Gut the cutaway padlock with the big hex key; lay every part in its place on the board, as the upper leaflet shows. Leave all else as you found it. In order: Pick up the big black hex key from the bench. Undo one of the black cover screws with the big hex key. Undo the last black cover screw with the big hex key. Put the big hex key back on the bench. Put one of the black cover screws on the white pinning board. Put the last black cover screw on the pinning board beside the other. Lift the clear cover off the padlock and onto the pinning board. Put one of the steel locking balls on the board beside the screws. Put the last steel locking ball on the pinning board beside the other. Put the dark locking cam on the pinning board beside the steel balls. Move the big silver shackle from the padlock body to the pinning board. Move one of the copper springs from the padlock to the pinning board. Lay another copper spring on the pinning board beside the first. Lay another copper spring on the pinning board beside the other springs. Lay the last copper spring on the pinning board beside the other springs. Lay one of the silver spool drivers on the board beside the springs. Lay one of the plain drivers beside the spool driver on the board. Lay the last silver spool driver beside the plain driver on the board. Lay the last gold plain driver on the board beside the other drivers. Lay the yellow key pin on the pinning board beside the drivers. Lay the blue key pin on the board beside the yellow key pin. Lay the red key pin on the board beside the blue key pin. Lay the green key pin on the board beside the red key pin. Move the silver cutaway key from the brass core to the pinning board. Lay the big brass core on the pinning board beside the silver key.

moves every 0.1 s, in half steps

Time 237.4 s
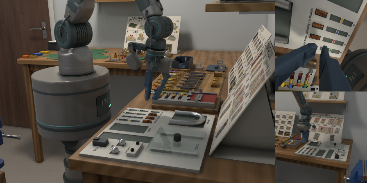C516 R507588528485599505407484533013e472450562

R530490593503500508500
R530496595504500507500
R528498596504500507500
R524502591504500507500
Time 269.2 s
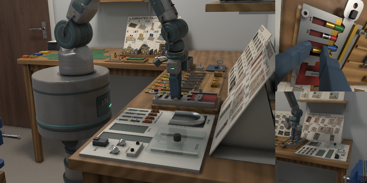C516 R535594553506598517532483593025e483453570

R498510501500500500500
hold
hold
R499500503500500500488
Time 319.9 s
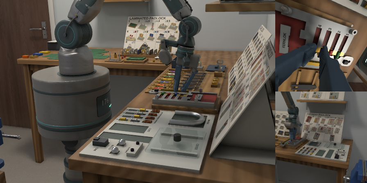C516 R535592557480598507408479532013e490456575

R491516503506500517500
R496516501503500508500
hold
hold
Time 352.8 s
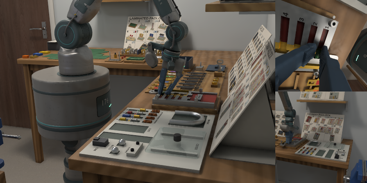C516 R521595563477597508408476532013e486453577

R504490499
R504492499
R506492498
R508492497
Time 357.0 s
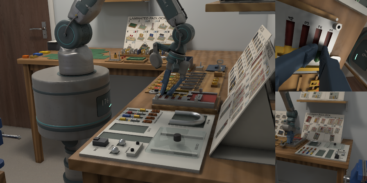C516 R523596561471595510410469532010e490456575

R498472501
R498474501
hold
hold
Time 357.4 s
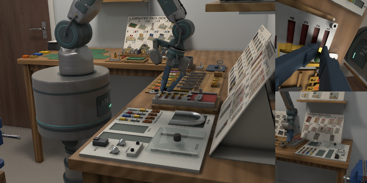C516 R523592561471595510410470532010e488454576

hold
R483484487501476502500
R464474470501450504500
R449482456500430506500
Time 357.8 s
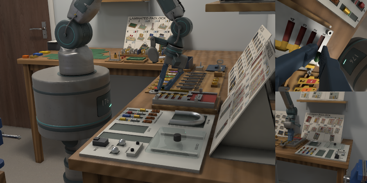C516 R518589557468595503406468508010e485452577

R439496444499416508500
R438500440498410508500
R435500439495408507500
R436500440494408506500
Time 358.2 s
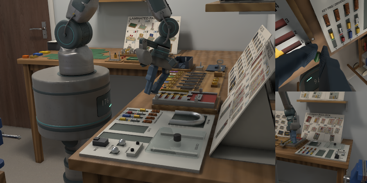C516 R504590544469593480423463448010e480449577

R439500441494410506500
R449504446492414506500
R458512455491420505500
R471532473494448501500
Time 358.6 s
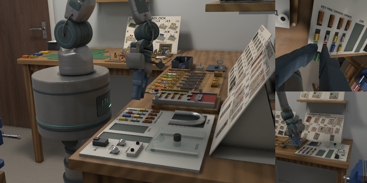C516 R494592533484591461467458415010e473445576

R484548488
R492538496
R496514501
hold
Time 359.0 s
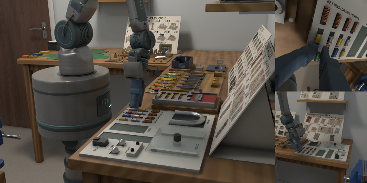C516 R493599532485591460470458415010e478449572

hold
R502502499
R506508498
hold
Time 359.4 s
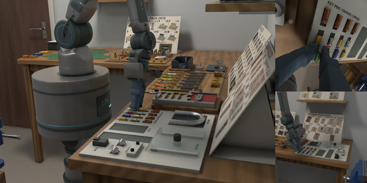C516 R494600531485591460470458415010e479450571

R498500501
hold
hold
R498504501500498500500
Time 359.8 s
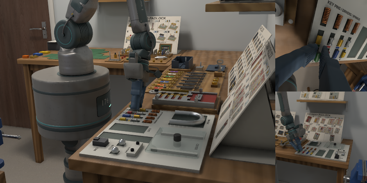C516 R494600531486591460470458415010e479450571

R499510503
hold
hold
R498498501
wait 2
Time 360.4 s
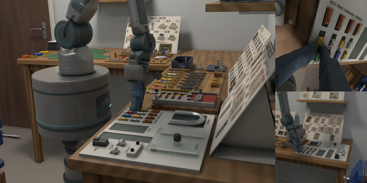C516 R494601531486591460471458414010e480451570

hold
R498498501500500500503
hold
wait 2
R499492503
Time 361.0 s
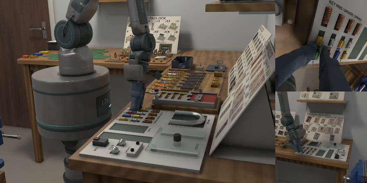C516 R493601531486591460471458414012e480451570

R499480503
R499476503
hold
R498496501
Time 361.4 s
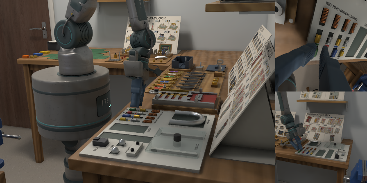C516 R493598531486591460471458414013e477449572

hold
hold
R500460506499500498509
R503428516499506498500
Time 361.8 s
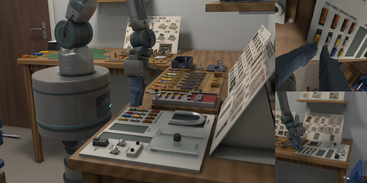C516 R494595531486591460471458414016e474447574

R510438537503538497500
R523470558508572497500
R533490575509588496500
R535496583508592494500
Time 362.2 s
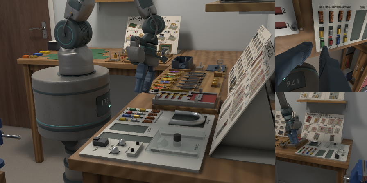C516 R498586542474592472435461434022e472444580

R534496584507594493500
R536498583506594492500
R538498583504592491500
R538498579505590491500
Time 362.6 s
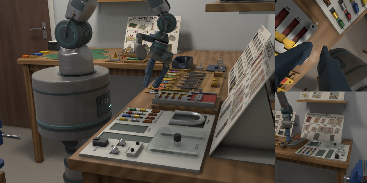C516 R507586560468595495406468491022e476446582

R531510566503576492500
R523520549502556496500
R511516528502532498500
R503506510
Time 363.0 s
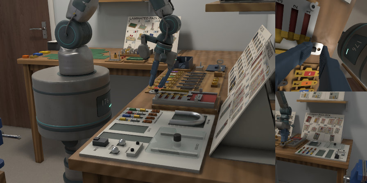C516 R512589571472596508409471531022e479447582

hold
hold
hold
hold
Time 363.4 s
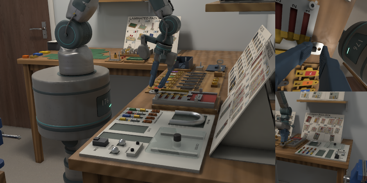C516 R512589571473596509410471531022e479447582

R498510501
R498522501
R498526501
R498524501
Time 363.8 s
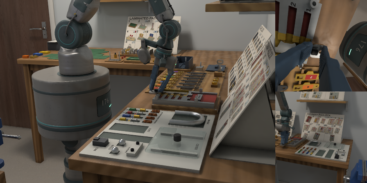C516 R512594571472596509410471531022e483449581

R498514501
hold
hold
R496504501500500500487
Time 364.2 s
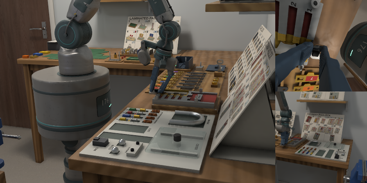C516 R512595571473596509409472531021e483450581

hold
hold
hold
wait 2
R498484501
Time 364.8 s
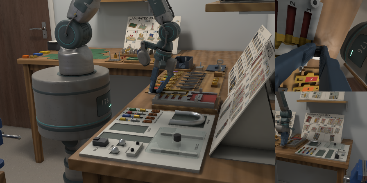C516 R512595571473596509409472531015e484450581

R498470501
R498462501
R498464501
R498476501
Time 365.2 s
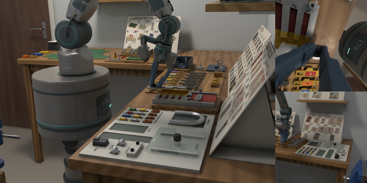C516 R512588571473596509409472531015e479447582

hold
hold
hold
R486484471
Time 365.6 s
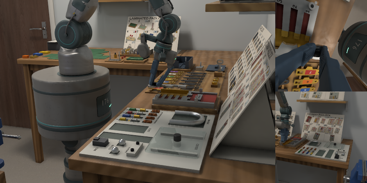C516 R512588571473596509409472531015e478447582

R471474440
R460482419
R458496407
R458502402499500503500
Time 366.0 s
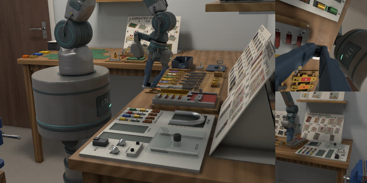C516 R505585554474596510409472531015e473445575

R456502403
R454502404
R456502403
R456502403
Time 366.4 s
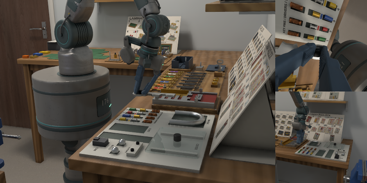C516 R495586533473596511410471532015e469447564

R457502405
R457502405
R459502404
R457502405
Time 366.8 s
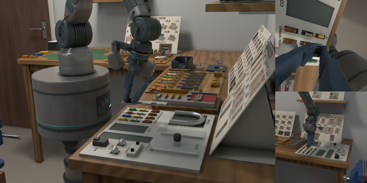C516 R486587512473596511410471531015e466451553

R457502405499500503500
R456502403
R458502404
R460508408
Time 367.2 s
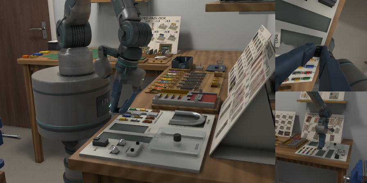C516 R477588491472595511410470532015e462457542

R462516416
R475536445
R490548476
R499534496
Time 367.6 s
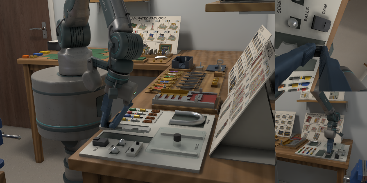C516 R471595478472595511410470532015e461465532

hold
hold
hold
R500504500
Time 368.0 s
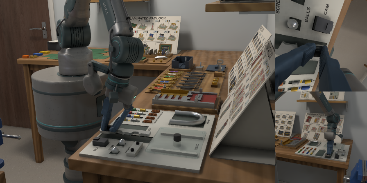C516 R471597478472595510410470532015e461465531

R500510500
R500508500
R501500502498500501500
hold
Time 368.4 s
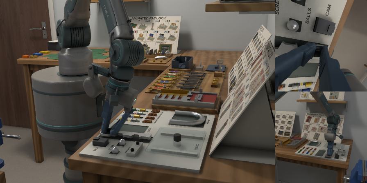C516 R471599478472595510410470532015e462466530

hold
hold
hold
R499504503
R499510503
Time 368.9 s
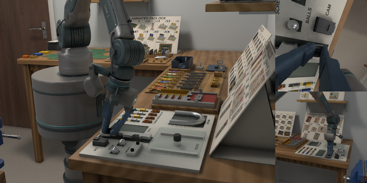C516 R472599478471595510410470532015e462467530

R499508503
hold
hold
hold
R499498503500500500515
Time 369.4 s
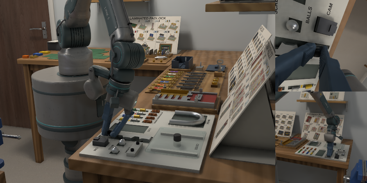C516 R471600478471595510410470532015e462467530

R499498503500500500504
hold
hold
R501498502
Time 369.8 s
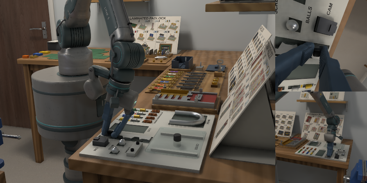C516 R472600478471595510410470532018e462467530

R498484501
R497472503
R497466503
R497468503
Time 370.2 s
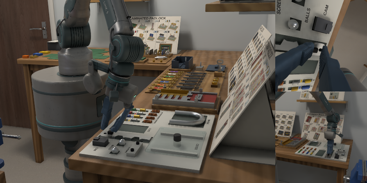C516 R471595478471595510410470532019e461465532

R499478503
hold
hold
hold
R505466513500504500495
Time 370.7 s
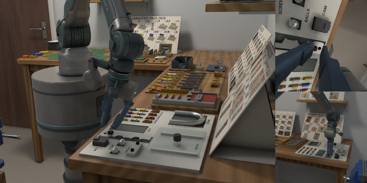C516 R471593478471595510410470532019e461464533

R514440529501510502500
R533450556501524504500
R550482579504538505500
R558498590504542505500
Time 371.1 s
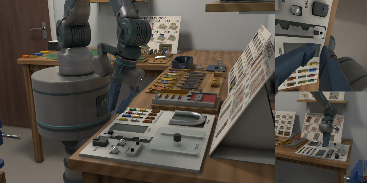C516 R478585489471595516418467546014e463458540

R557500592505544504500
R557498594505544504500
R557498592505544503500
R559500593506542503500
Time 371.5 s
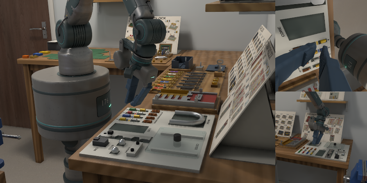C516 R491585508474593526438463569014e468457546

R559500592506542503500
R559498593506544502500
R560498591507544500500
R560500590507544499500
